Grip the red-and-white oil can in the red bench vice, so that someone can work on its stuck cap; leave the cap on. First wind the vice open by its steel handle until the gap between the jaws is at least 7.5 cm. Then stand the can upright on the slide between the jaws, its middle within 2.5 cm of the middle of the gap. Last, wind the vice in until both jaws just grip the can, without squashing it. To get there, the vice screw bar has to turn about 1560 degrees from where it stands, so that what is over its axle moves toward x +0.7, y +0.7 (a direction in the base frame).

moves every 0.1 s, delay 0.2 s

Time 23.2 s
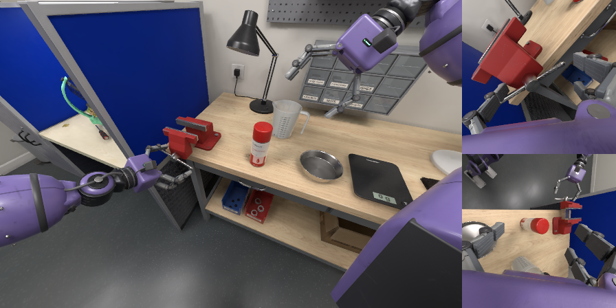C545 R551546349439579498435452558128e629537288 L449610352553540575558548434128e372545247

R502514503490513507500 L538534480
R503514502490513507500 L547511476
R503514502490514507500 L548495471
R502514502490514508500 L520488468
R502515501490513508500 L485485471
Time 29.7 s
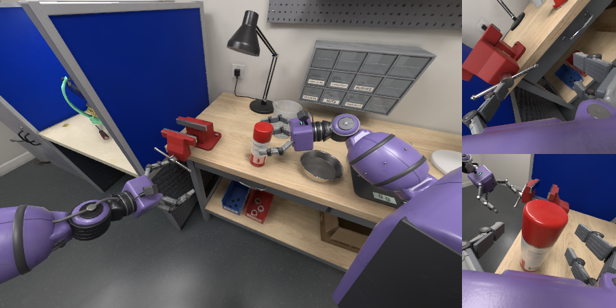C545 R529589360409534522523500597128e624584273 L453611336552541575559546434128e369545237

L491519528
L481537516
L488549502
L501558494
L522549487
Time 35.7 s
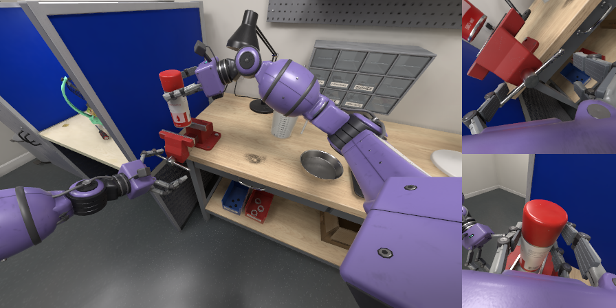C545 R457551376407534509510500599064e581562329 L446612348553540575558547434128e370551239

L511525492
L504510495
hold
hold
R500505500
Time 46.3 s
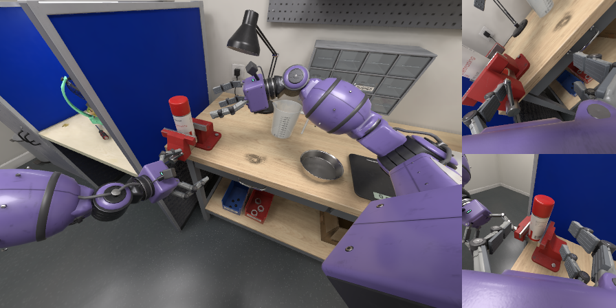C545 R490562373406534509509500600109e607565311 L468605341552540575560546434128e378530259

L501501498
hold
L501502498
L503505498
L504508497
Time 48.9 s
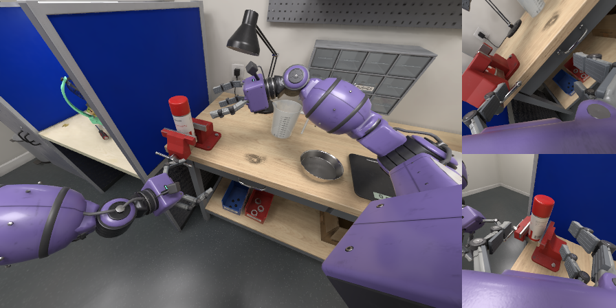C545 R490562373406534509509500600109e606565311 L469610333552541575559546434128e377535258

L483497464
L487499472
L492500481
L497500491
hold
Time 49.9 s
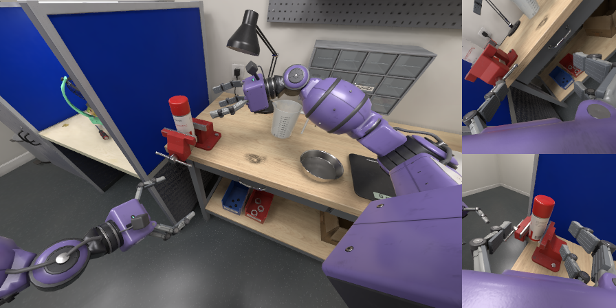C545 R490562373406534509509500600109e606565311 L459607313552541575559546434128e368531235

hold
R500500500
hold
hold
hold
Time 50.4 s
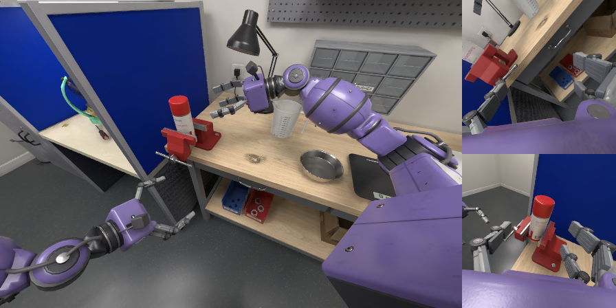C545 R490562373406534509509500600109e606565311 L459607313552541575559546434128e368531235

done
